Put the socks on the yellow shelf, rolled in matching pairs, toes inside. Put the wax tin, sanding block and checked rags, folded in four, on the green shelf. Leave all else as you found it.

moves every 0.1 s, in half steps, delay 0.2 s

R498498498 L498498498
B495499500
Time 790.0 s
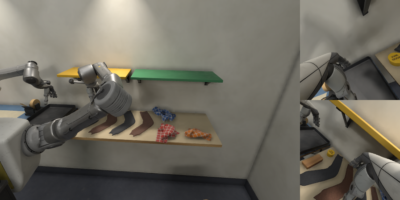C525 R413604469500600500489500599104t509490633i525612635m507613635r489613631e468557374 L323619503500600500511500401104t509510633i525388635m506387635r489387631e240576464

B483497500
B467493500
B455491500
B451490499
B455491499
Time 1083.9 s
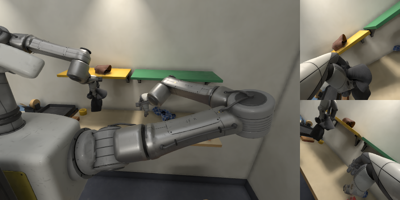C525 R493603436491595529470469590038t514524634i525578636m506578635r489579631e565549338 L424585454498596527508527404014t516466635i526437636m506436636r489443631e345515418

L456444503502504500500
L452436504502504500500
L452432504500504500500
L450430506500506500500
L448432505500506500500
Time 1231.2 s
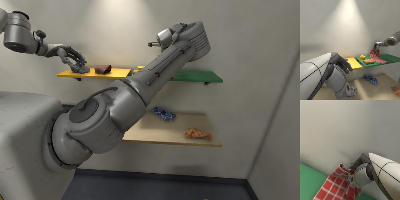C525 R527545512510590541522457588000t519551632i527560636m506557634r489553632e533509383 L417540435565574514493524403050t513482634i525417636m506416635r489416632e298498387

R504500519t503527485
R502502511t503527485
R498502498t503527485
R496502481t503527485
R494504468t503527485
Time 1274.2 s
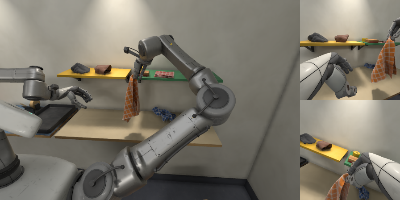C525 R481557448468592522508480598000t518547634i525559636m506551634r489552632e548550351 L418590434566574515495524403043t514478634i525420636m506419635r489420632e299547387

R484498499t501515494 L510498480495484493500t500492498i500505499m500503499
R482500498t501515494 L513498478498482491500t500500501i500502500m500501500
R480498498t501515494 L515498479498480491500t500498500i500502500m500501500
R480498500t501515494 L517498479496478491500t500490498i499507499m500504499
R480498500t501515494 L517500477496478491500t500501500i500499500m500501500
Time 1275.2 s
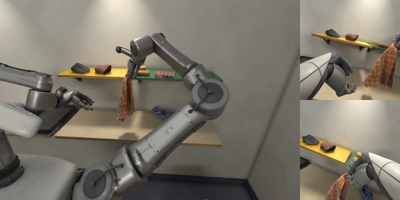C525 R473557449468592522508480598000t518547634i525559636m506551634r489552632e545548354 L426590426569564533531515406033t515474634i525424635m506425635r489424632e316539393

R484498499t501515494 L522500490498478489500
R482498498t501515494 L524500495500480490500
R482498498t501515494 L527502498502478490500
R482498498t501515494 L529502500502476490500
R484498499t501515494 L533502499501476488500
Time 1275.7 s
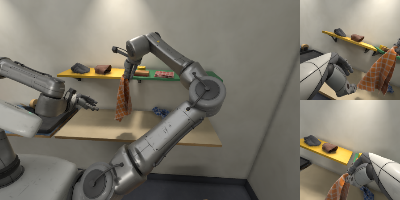C525 R468557449468592522508480598000t518547634i525559636m506551634r489552632e542546357 L433590425567557548552510415034t514474634i525424635m506425635r489424632e337533397

R484498499t501515494e491492504 L535502501501478488500
R484498499t501515494 L535502501502478488500
R484496499t501515494 L535502501504478489500
R486498499t501515494 L534502503504478489500
R486498499t501515494 L532502503504480491500e571498491
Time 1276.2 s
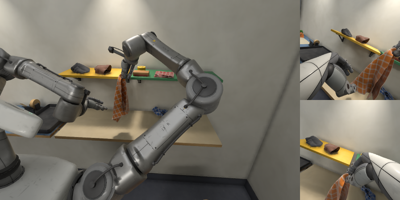C525 R465557449468592522508480598000t518547634i525559636m506551634r489552632e540544358 L442590426561550562570504429034t514474634i525424635m506425635r489424632e358533399

R486498499t501515494 L528502502504482491500e565490481
R488496498t501515494 L526500501504484493500e557490479
R489498496t501515494 L520500502503486495500e547494481
R490498498t501515494 L514500501501488494500e536494483
Rt501515494 L508500500e523496488
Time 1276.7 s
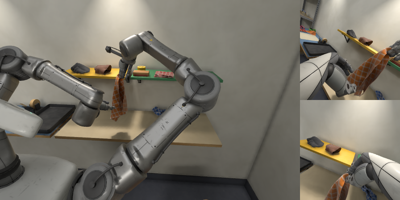C525 R462557449468592522508480598000t518547634i525559636m506551634r489552632e539543359 L450591428553543573581501441034t514474634i525424635m506425635r489424632e375532395

Rt501515494 L502500498500498498500
R496498497t501515494
Rt501515494
Rt501515494
Rt501515494
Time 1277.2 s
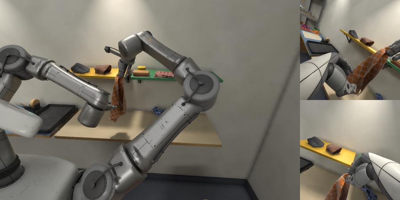C525 R462557449468592522508480598000t518547634i525559636m506551634r489552632e539543359 L451591428551542575583499444034t514474634i525424635m506425635r489424632e378531393

Rt501515494
Rt501515494
Rt501515494
R497498495t501515494
Rt501515494
Rt501515494
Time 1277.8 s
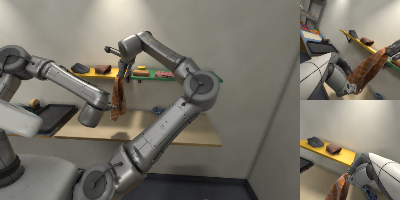C525 R462557449468592522508480598000t518547634i525559636m506551634r489552632e539543359 L451591428551542575583499444034t514474634i525424635m506425635r489424632e378531393

Rt501515494
Rt501515494
Rt501515494
Rt501515494
Rt501515494 L500496498500498500500t500497500i500503500m500503500r500504500
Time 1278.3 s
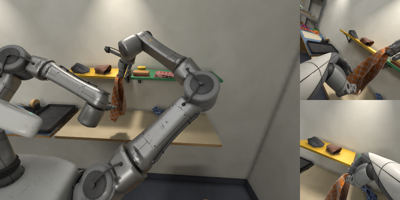C525 R462557449468592522508480598000t518547634i525559636m506551634r489552632e539543359 L451591428551542575583499444034t514474634i525424635m506425635r489424632e378531393

Rt501515494 L506492501500494500500t501495500i500505500m500505500r500506500e514496491
Rt501515494 L511490506500492500500r500506500e522492482
R498498498t501515494 L514486509500488500500t501496500i500505500m500504500e529492480
Rt501515494 L516486512500486500500t500499500i500501500m500501500e532498482
Rt501515494 L516486512500488500500t501489497i499506498m500503499
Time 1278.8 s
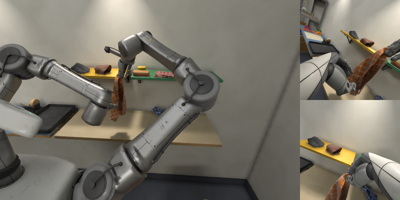C525 R462557449468592522508480598000t518547634i525559636m506551634r489552632e539543359 L454590430547542578586500449024t515470634i525429635m506430635r489430632e382529390

Rt501515494 L512490513500490500500t500499500i500501500m500501500
Rt501515494 L505494515500492500500t500497500i500502500m500501500
Rt501515494 L503496517t500491498i500506499m500503499
Rt501515494 L501498516502498498500t499503500i500499500m500499500
Rt501515494 L501500516502496498500t499504501m500499501
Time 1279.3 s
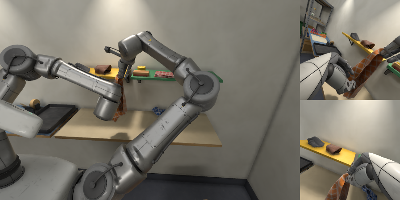C525 R462558449468592522508480598000t518547634i525559636m506551634r489552632e539543359 L456588434540543581590500456015t516464633i525434635m506432635r489430632e386530389

Rt501515494 L501502516
Rt501515494 L501502516500498500500
Rt501515494 L499500516
Rt501515494 L499500514
Rt501515494 L500500510500498500500
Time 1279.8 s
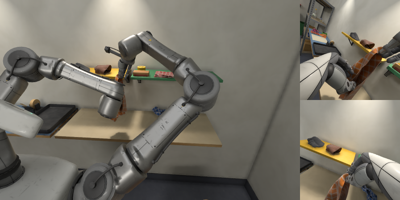C525 R462558449468592522508480598000t518547634i525559636m506551634r489552632e539543359 L457588439538542582591500458020t516468634i525431635m506431636r489430632e387532390

Rt501515494 L499500506
Rt501515494
Rt501515494
Rt501515494
Rt501515494
Rt501515494 L498500498
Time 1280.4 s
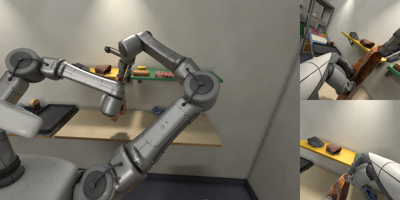C525 R462558449468592522508480598000t518547634i525559636m506551634r489552632e539543359 L457589441537542583591500459020t516468634i525431635m506431636r489430632e388533391

Rt501515494 L498506498
Rt501515494 L498512498
Rt501515494 L498516498
Rt501515494 L499520496
Rt501515494 L499524496
Rt501515494 L499526496
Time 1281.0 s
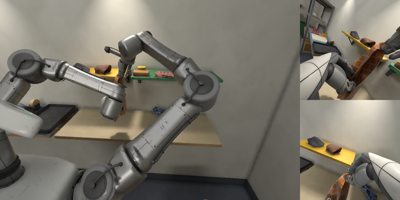C525 R462558449468592522508480598000t518547634i525559636m506551634r489552632e539543359 L457593441537542583591500459020t516468634i525431635m506431636r489430632e389535392

Rt501515494 L498526498
Rt501515494 L498526498
Rt501515494 L499526496
Rt501515494 L497524495
Rt501515494 L496522497
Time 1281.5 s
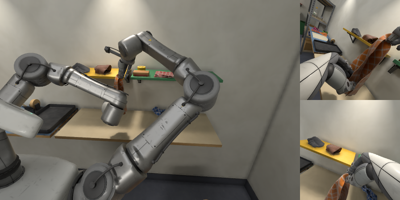C525 R462558449468592522508480598000t518547634i525559636m506551634r489552632e539543359 L458600441537542583591500459020t516468634i525431635m506431636r489430632e392538394

Rt501515494 L498518498
Rt501515494 L500514498
Rt501515494 L499508496
Rt501515494
Rt501515494 L496500497
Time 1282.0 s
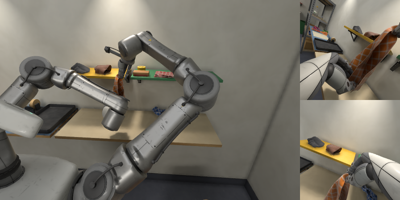C525 R462558449468592522508480598000t518547634i525559636m506551634r489552632e539543359 L458605441537542583591500459020t516468634i525431635m506431636r489430632e394541395

Rt501515494
Rt501515494
Rt501515494 Lt500499500i500499500m500502499r500502500
Rt501515494 Lt501496500i500502500m500505499r500505500
Rt501515494 L498498498t501495500i500503500m500506499r500506500
Rt501515494 Lm500505500r500506500
Rt501515494 Lt501496500i500504500m500504500r500506500
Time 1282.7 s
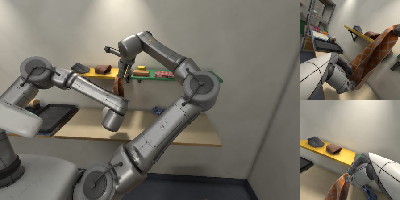C525 R462558449468592522508480598000t518547634i525559636m506551634r489552632e539543359 L458605440537542583591500459015t516465634i525433635m506435635r489434632e394541395

Rt501515494 Lt501496500m500504500r500506500
Rt501515494 Li500504500m500504500r500506499
Rt501515494 Lt501496500i500504500m500504500r500506499
Rt501515494 Lt501496500i500504500m500504500r500506500
Rt501515494 Li500504500m500504500
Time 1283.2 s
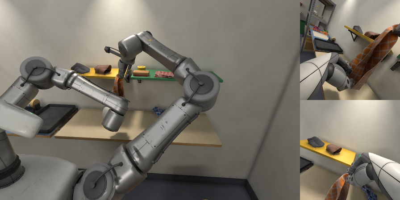C525 R462558449468592522508480598000t518547634i525559636m506551634r489552632e539543359 L458605440537542583591500459004t517459634i525438635m506441635r489443631e394541395

Rt501515494 Lt501496500i500504500m500504500r500504500
Rt501515494 Lt501496500i500504500m500505500
Rt501515494 Lt501495500i500505500m500506500
Rt501515494 Lt501496500i500506500
Rt501515494 Lt501497499i500506499m500503498
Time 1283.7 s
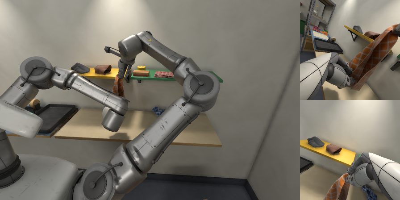C525 R462558449468592522508480598000t518547634i525559636m506551634r489552632e539543359 L458605440537542583591500459000t517458636i525442636m507444637r489449631e394541395

Rt501515494 Lt502486496i498506498m499507497
Rt501515494 Lt504471489i496513494m499511494
Rt501515494 Lt505459480i495519490m498515492
Rt501515494 Lt506458478i495521489
Rt501515494 L500498498t506459479
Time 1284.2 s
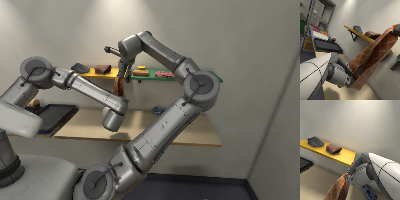C525 R462558449468592522508480598000t518547634i525559636m506551634r489552632e539543359 L458605440537542583591500459000t517457636i524444636m508445637r489449631e394541395

Rt501515494 Lt506459479
Rt501515494 L500498498t505459479i495520490
Rt501515494 L500498498t505459479
Rt501515494 L500498498t505459479
Rt501515494 Lt505459479
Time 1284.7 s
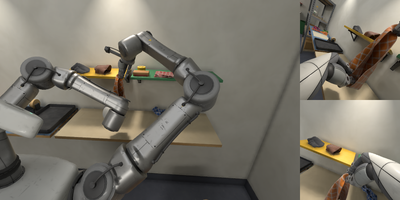C525 R462558449468592522508480598000t518547634i525559636m506551634r489552632e539543359 L459605441537542583591500459000t517457635i525445635m510445637r489449631e394541395

Rt501515494 L498498498t505459479
Rt501515494 Lt505459479
Rt501515494 L498498498t505459479
Rt501515494 Lt506459479
Rt501515494 Lt506459479
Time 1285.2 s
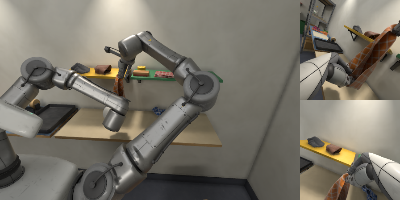C525 R462558449468592522508480598000t518547634i525559636m506551634r489552632e539543359 L459605440537542583591500459000t517457635i525445635m509444637r489449631e395541395

Rt501515494 Lt506459479
Rt501515494 Lt506459479
Rt501515494 Lt506459479
Rt501515494 L496498497500502500500t506459479
R496502497t501515494 L488496499498506502500t506459479
R495504495502498502500t501515494 L478496499495510503500t506459479
R493506494t501515494 L469496502492516507500t506459479
